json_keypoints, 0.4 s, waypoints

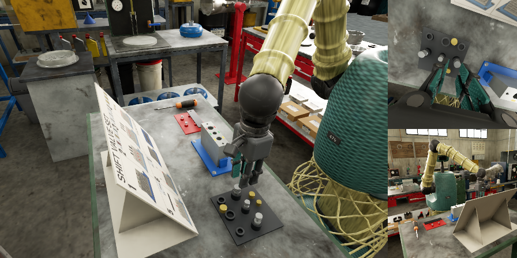R 640 149 109, 0 -1 -100, 14 -99 1, 26. Camera 876 511 554, -21 -78 -59, -97 26 1
{"arm": {"points": [640.5, 149.4, 228.5, 637.0, 171.7, 108.4, 643.4, 125.7, 108.7]}}

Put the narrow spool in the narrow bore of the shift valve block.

{"arm": {"points": [638.4, 184.5, 200.7, 635.6, 208.2, 80.9, 641.6, 162.2, 80.6]}}
